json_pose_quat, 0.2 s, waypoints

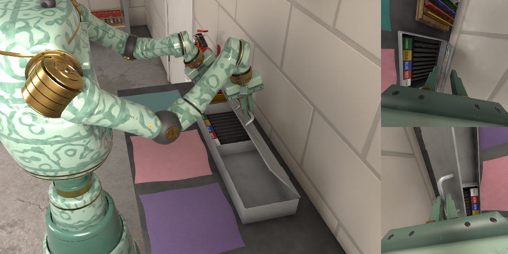R 572 -78 200, 26 -1 -96, -96 1 -26, 10. L 536 122 189, 63 0 -77, 77 0 63, 30. Base. Camera 160 -998 861, 19 78 -59, 97 -24 0
{"right": {"position": [0.572, -0.078, 0.200], "rotation": [0.092, -0.699, 0.703, -0.096], "gripper": 0.010}, "left": {"position": [0.536, 0.122, 0.189], "rotation": [0.239, 0.667, 0.664, 0.237], "gripper": 0.030}, "base": [0.000, 0.000, 0.000]}

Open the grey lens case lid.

{"right": {"position": [0.571, -0.077, 0.201], "rotation": [0.092, -0.700, 0.702, -0.096], "gripper": 0.007}, "left": {"rotation": [0.240, 0.663, 0.668, 0.238]}}
